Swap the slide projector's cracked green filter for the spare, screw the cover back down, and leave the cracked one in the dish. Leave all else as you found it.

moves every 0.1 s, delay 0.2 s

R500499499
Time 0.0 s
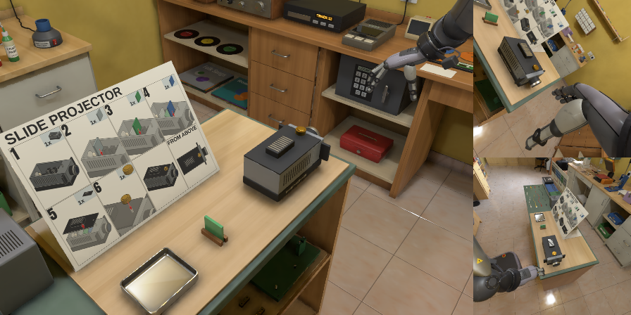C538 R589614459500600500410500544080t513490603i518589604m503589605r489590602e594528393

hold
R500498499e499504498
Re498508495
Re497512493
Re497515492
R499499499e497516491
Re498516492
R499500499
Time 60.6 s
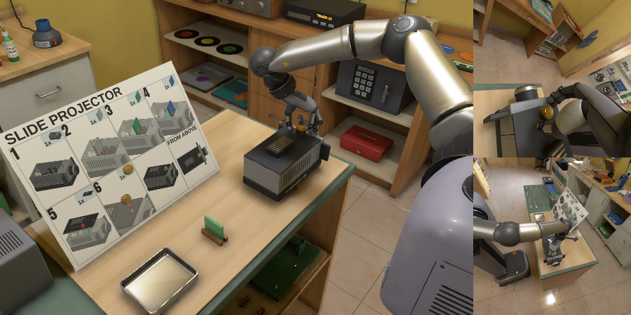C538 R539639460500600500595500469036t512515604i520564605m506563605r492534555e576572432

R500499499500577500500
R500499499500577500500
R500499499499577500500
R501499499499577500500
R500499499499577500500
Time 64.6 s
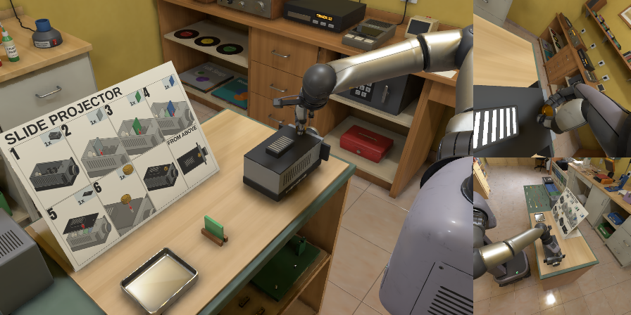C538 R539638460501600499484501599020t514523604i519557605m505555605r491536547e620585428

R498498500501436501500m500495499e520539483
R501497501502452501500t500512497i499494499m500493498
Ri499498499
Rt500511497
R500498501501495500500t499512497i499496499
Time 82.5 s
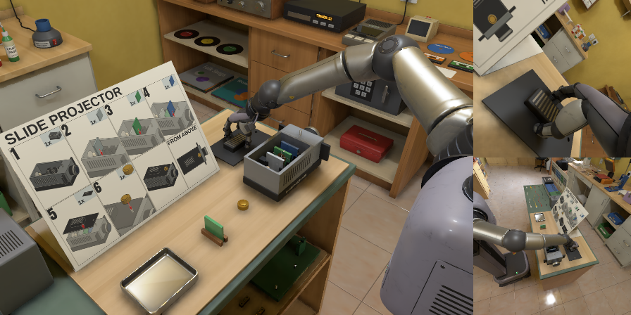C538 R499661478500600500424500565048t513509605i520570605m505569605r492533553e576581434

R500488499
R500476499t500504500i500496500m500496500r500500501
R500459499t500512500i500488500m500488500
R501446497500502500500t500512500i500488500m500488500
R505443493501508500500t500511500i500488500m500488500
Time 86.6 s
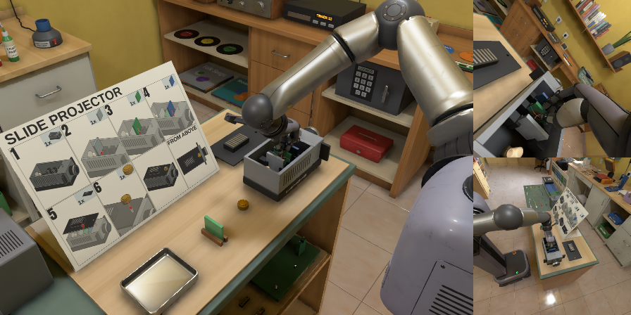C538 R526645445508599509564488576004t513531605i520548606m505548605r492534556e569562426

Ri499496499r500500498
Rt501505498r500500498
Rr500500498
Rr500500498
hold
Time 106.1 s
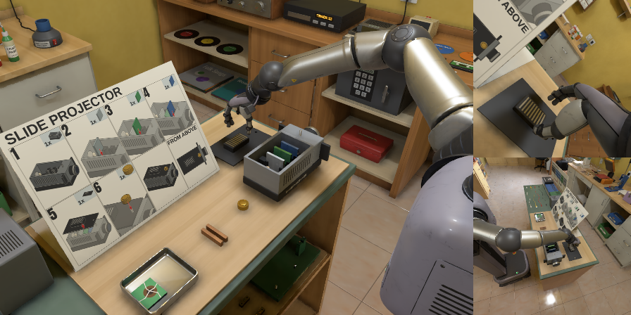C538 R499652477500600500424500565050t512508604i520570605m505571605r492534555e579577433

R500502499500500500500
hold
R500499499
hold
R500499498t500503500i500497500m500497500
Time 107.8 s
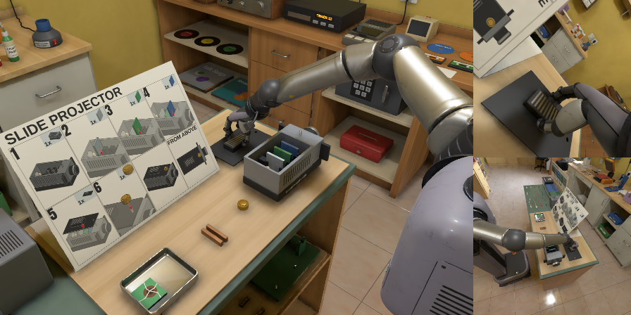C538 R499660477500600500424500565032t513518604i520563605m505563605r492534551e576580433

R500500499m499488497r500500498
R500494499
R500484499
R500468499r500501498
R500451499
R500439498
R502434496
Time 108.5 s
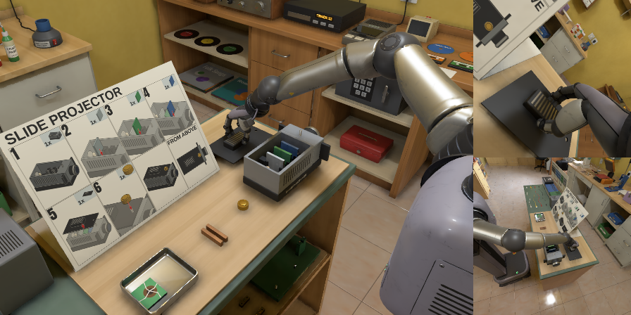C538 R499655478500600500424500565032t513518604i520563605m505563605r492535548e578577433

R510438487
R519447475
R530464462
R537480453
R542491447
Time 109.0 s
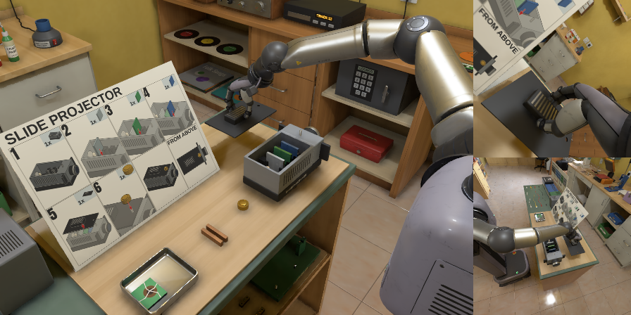C538 R502633474500600500424500565032t513518604i520563605m505563605r492535547e590569432

R543497444
R543501444
R540504445e553545493
R531511456e541547494
R521515468e527541496
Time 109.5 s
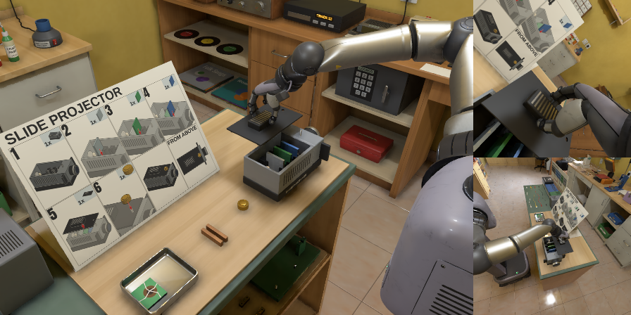C538 R519630455500600500424500565032t512518604i520563605m505563605r492535547e612576429

R511514482e514525497
hold
hold
R501500498
hold
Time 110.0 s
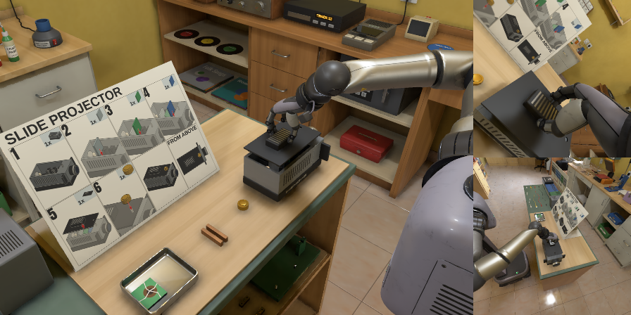C538 R525635445500600500424500565032t512518604i520563605m505563605r492535547e619586428

hold
R499500498501499499500
R499502497502500499500
R499504497
R499506498
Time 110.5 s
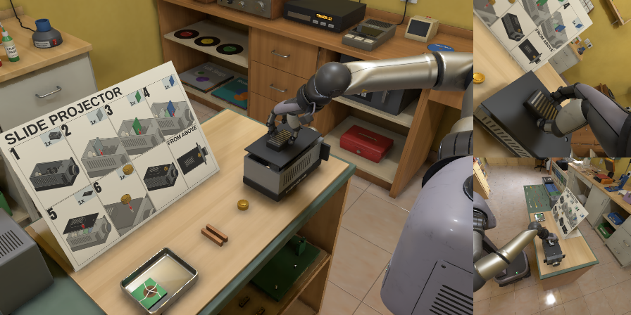C538 R526635444500600500424500565032t512518604i520563605m505563605r492535547e619586428

R499507499
R500508499
R500508499
R500507499
hold
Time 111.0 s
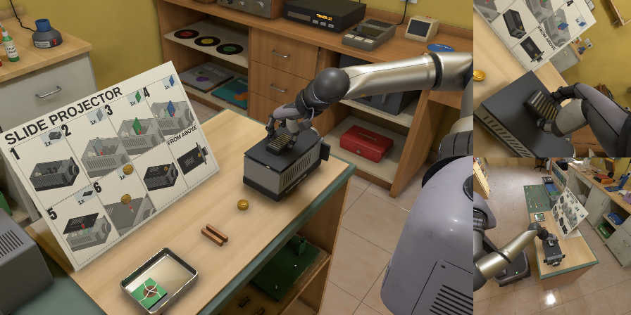C538 R526638444501600501424500565032t513518604i520563605m505563605r492535547e618586428

R500502499
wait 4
R499500499500499500500t501513497i499493499m500493498r500501500
Rt500499500i500499500m500499500r500500501
Rt500499500i500501500m500501500r500499500
Rt500498500i500503500m500503500
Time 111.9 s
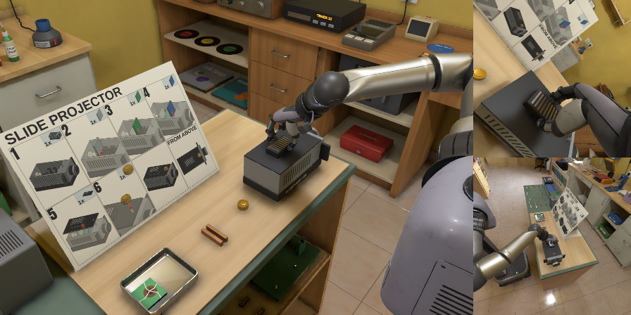C538 R526639444501600501424500565033t513517604i520563605m505563605r492536547e618586429

Rt500497500i500504500m500504500
R500499499t500493500i500506500m500506500r500500502
R500492499t500495500i500503500m500503500r500499504
R498484497t500501500i500499500m500499500r500499508
R490478488t501510499i499495500m500495499r500500506
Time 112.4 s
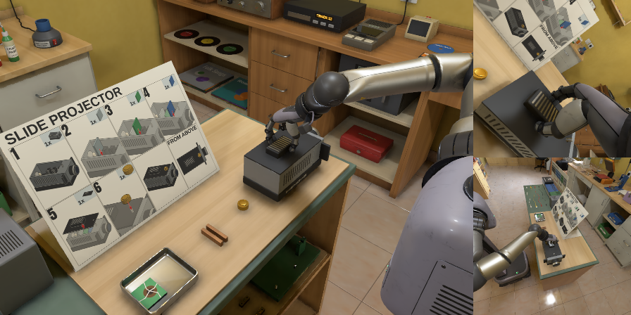C538 R526639444501600501424500565046t512510604i520569605m505569605r492534549e618586429

R480476477t500503500i500497500m500497500
R468481464500500500500t500507500i500496500m500497500
R459488454t500498500i500499500m500499500r500500501
R454496448499500500500t500498500
R453504446
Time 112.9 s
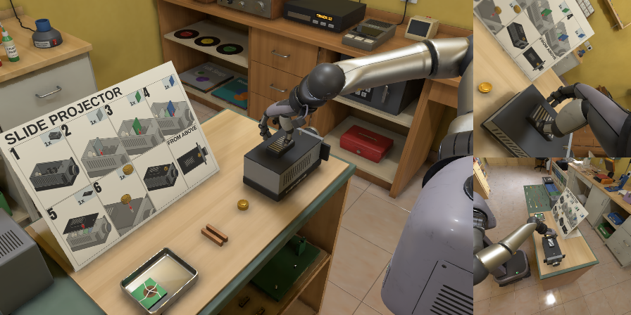C538 R518632436500600501424499565034t513517604i520564605m505564605r492534555e609574430

R458519450
R465536458499500501500
R477552472e447510503
R487561484e459523506
R495557493
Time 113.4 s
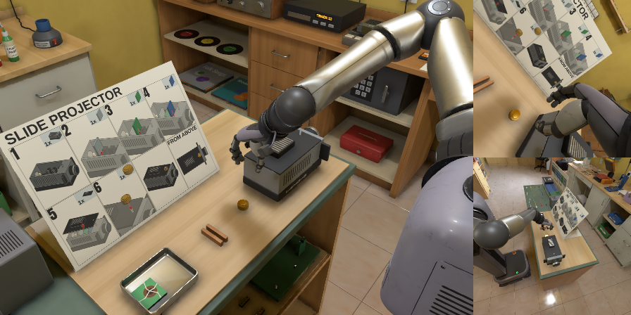C538 R503640419501600501424500565037t513515604i520564605m505564605r492534556e584563429

R499547496
R500530497
R500516498
hold
hold
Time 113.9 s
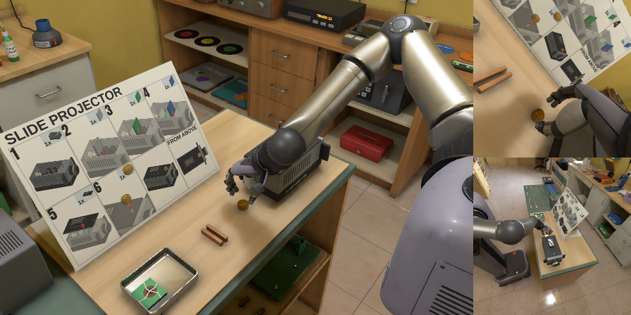C538 R501657417500600500424500565037t513515604i520564605m505564605r492534556e575571431

hold
hold
R501506500
R502511501t500503500i500496500m500497500
R502516502t500511500i500488500m500489500
R501517501m500489500
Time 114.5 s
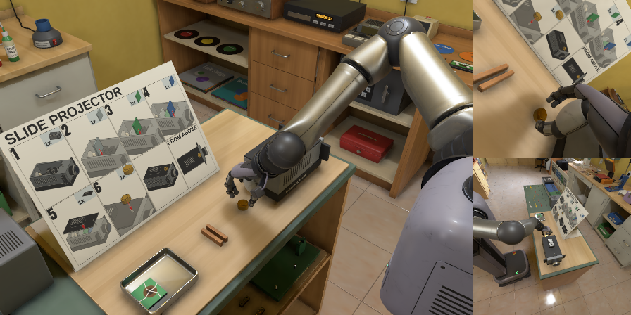C538 R502659417500600500424500565036t513515604i520564605m505564605r492534556e575572431

R500513500t500504500i500499500m500499500r500500499
Rt501506499i500499499m500499499r500500498
Rt501507498m500498499r500500497
Rt501508498i499496499m500495499
Rt500509498i499496499m500494499r500500498
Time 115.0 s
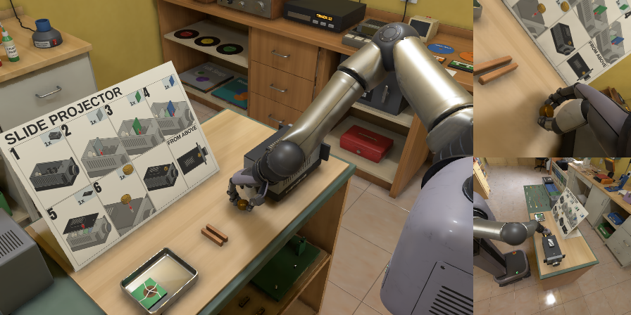C538 R502663417500600500424500565021t513523604i520556605m505557605r492534554e573574432

Rt500509498i499495499m500494498r500500498
Rr500500498
Rr500500498
R500498499r500500498
R500491499
R500481499i500496499r500501498
R500464499e516482498
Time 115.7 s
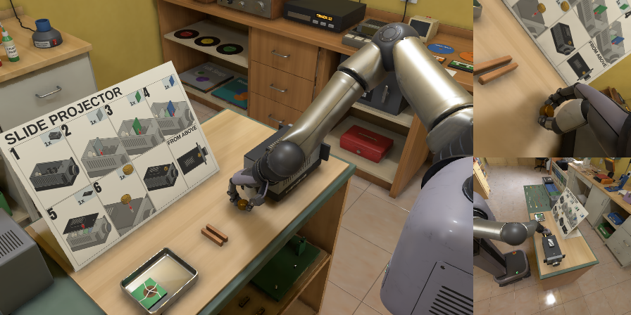C538 R502663418500600500424500565020t513523604i519555605m505556605r492534549e573574432

R500449499500500500500e522475496
R500438500e527471494
R503433502t500510497r500501499e531472492
R511437512500499500500
R522447523500497500500
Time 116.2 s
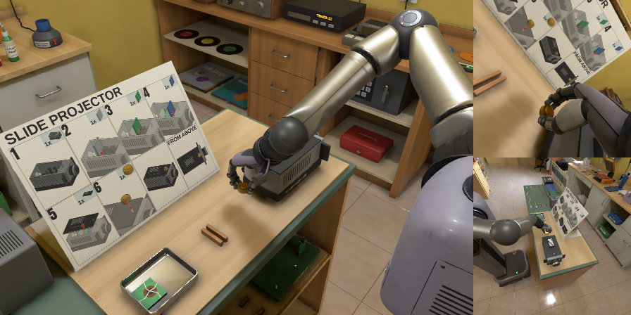C538 R502645418500600500424500565020t513523604i520555605m505556605r492535548e581565430

R533464536500496500500
R540479544500495500500
R544491549500495499500
R545497551500495499500e566557497
R546499551500495499500e560570493
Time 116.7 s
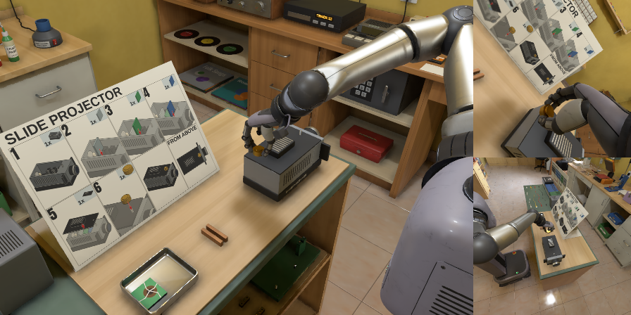C538 R514631432499600500421500562020t513523604i520555605m505556605r492536547e605569429

R546501551500495499500
R546503551500495500500e540569485
R545506549500495500500
R538512540500496499500
R528515529501497499500
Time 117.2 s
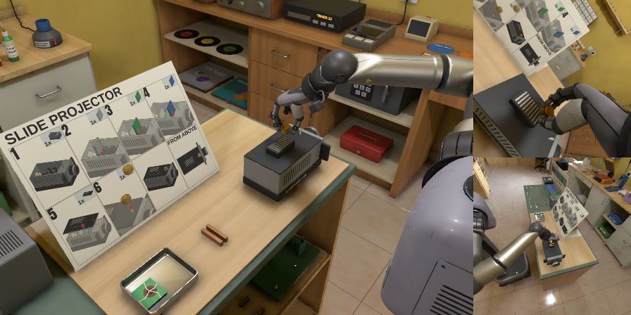C538 R531631452499600499417500556020t513523604i520555605m505556605r492536547e624595426

R516513517
hold
hold
hold
hold
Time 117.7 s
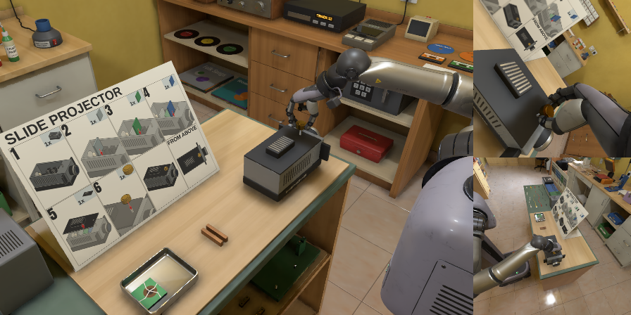C538 R538636459500600500416500554020t513523604i520555605m505556605r492536547e628602422

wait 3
R499499499
hold
hold
R499502499
R499504499
R499506499
R500507499
R500507499
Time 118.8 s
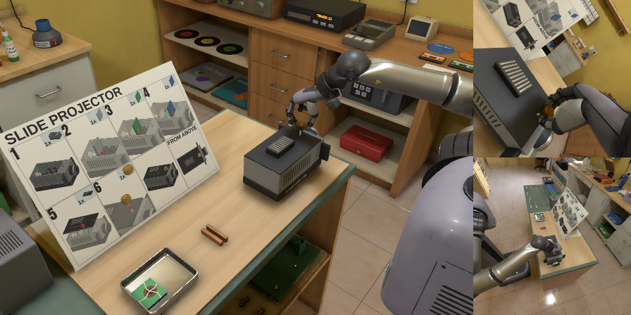C538 R538636460500600500416500554020t513523604i520555605m505556605r492536547e628602422

R500508499
hold
hold
hold
hold
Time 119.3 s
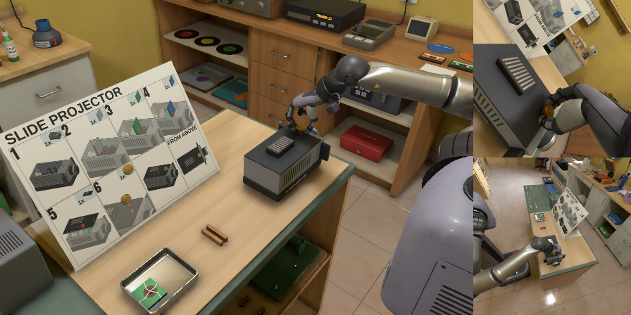C538 R539639459500600500416500554020t513523604i520555605m505556605r492536547e628602422

hold
R499501500500523500500t500511497
R499501500500546500500
R499501499500565500500
R499500500501573500500i499496499m500494498
R500500500501576500500
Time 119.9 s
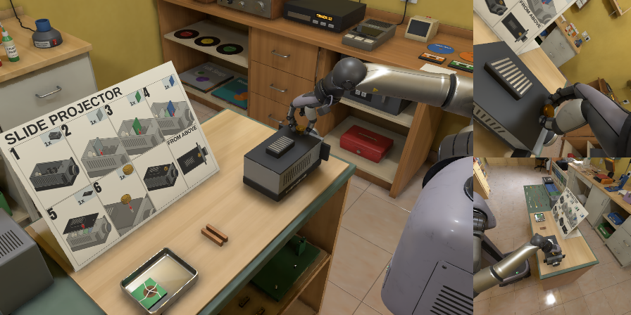C538 R538639459501600499439501580020t512524604i520555605m505557605r492536547e626598424

R500500500502578500500
R500500500502578500500
R500500500502578499500
R500500499502578499500
R500500499502577499500
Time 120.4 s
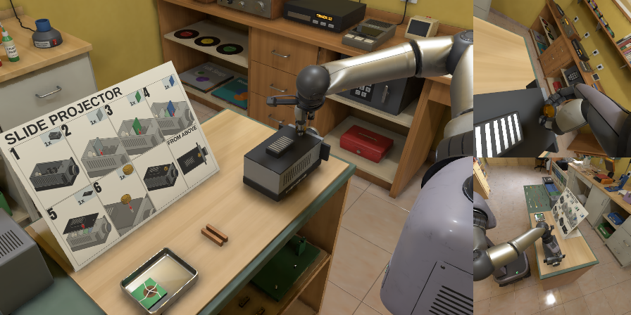C538 R538639460500600498536502593020t513523604i520555605m505556604r492536547e603574432

R500500498501577499500
R500500498501577499500e451498498
R500500498500577500500
R499500497500578500500
R499500497500578500500
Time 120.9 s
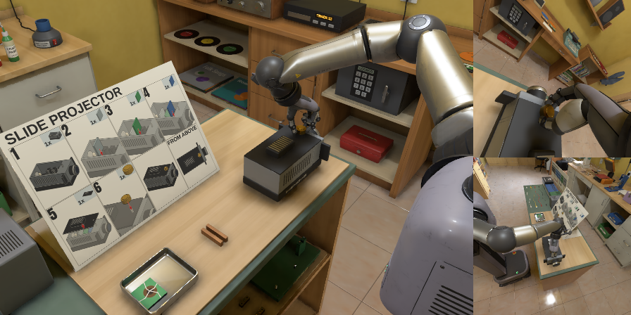C538 R539639460500600500598500517020t512523604i520555605m505556604r492536547e581571432

R499500497500577500500
R499500498500577500500
R499500498500577500500
R499499498500578500500
R500499499500578501500
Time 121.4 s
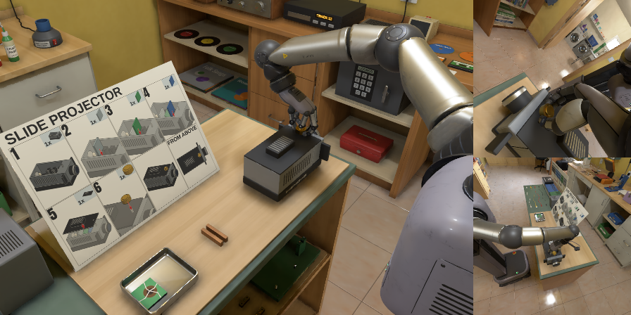C538 R538640460500600501566500425020t513523604i520555605m505555604r492536547e577576433

R500499499500578501500t501512497m500496499
R500499499500578501500
R500499499499578501500
R500499499499578501500e575516491
R500500499499578501500
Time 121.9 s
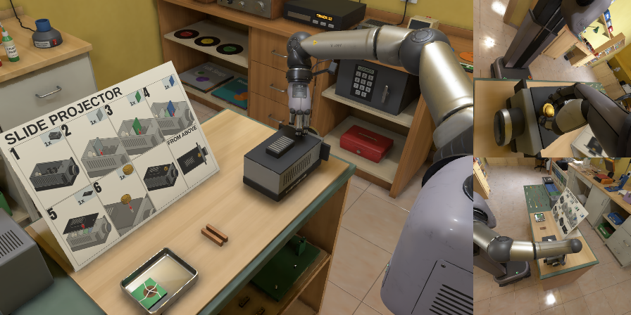C538 R539639460501600502469502405020t512523604i520556605m505555605r492536547e595578434

R500500498499578501500
R499500498500577501500
R498499498500573502500t503510498i499494499m500494498
R497499499500555503500
hold
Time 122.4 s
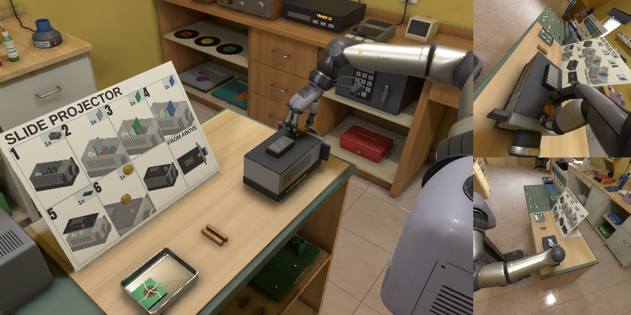C538 R539640460503600500403503476019t511524604i520556605m505557605r492536547e621591427

Rt504511497
R498499499501505501500
R499499499
hold
hold
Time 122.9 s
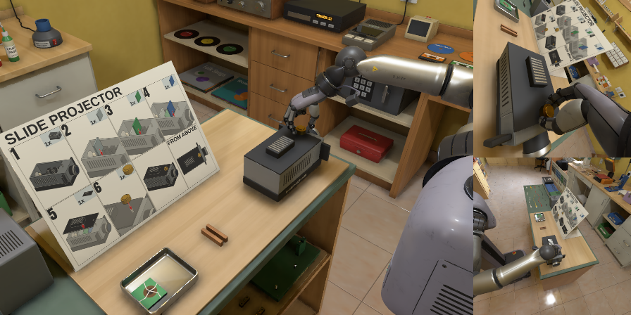C538 R539639460500600499400500505020t512523604i520555605m505555605r492536547e626597424

Rt503510498i499497499m500497499
R499500499500496499500t501503500i500499500m500499500
R500500499500476499500t500499500i500501500m500501500
R500501499500454499500t500498500i500502500m500502500
R500500500501437499500t500497500i500504500m500503500
R499498501500428501500t500496500i500505500m500504500
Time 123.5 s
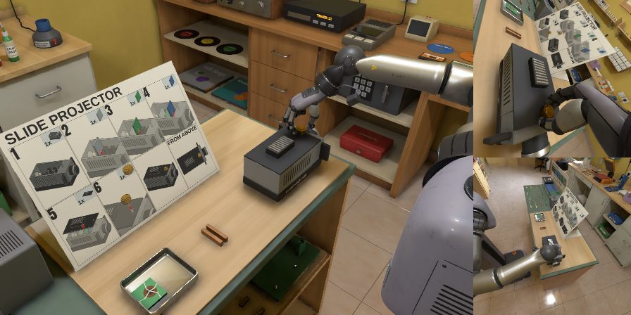C538 R539640459501600499401501486023t512521604i520556605m505557605r492536547e623593426

R498497501500425502500t501495500i500506500m500506500r500499504e430462521
R496497499499423503500m500506500
R496497498499422502500i500503500m500503500r500499505
R496498497498422501500r500499504
R497499497498423501500m500499500r500499504
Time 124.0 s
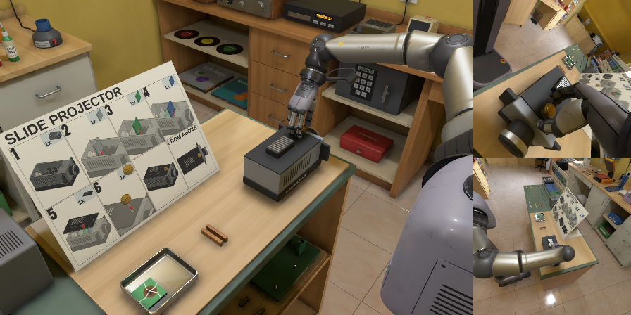C538 R539640460501600501456501410036t512516604i520563605m505565605r492535551e599579434

R498499498499423500500
R499499498499423500500
R500498498500423500500
R500498499500423499500e479484493
R500498499500423499500
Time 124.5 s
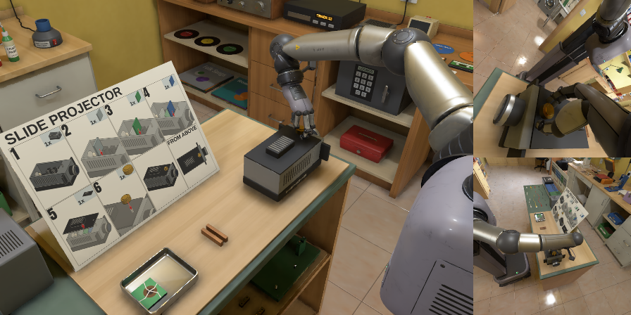C538 R538640460499600500554501416036t512515604i520564605m505564605r492534555e578577433

R500498499500423499500
R500498499500423499500
R501498499500423499500
R500498499500423500500
R500499499500423500500
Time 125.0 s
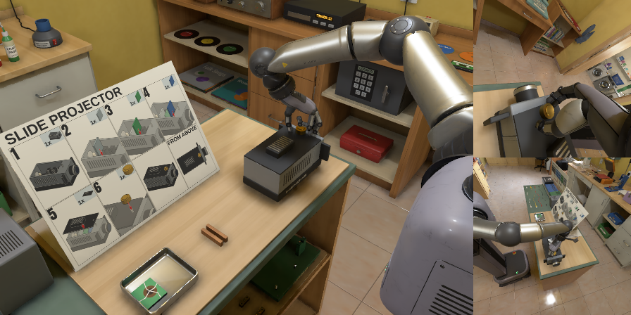C538 R539640460500600500600500503036t512515604i520564605m505564605r492534555e579570431

R500499498500423500500
R499499498500423500500
R499499497500423500500
R499499497500423500500e573534495
R499499497501423500500
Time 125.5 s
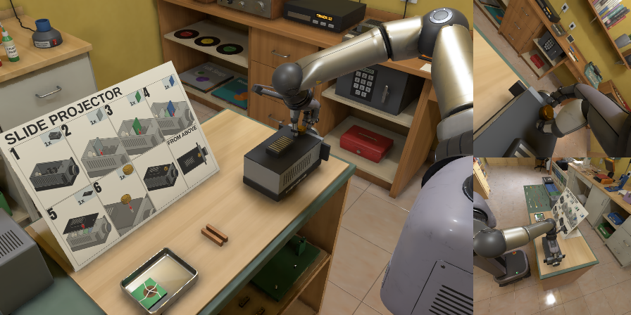C538 R539639460499600499549501587036t512515604i520564605m505564605r492534555e598568431

R498499497501424500500
R497499497501424500500t500503500i500497500m500497500e561594480
R497500497501424500500t500510500i500489500m500489500
R499500500502426501500t500504500i500498500m500498500e530560478
R502499502503444502500i500498500m500499500
